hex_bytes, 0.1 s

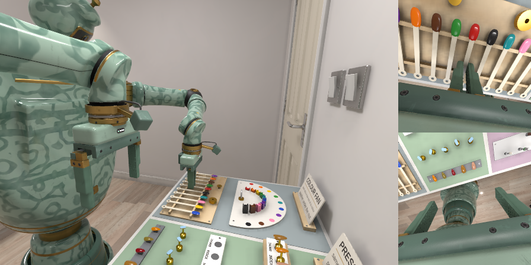R -157 186 353, 0 100 0, -34 0 -94, 110. L -20 347 667, 0 100 0, -27 0 -96, 7. Base. Camera 366, 0 23 97, 100 -2 0

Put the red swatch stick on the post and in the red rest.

8008008008008008000008068007DF800800800F15800800800
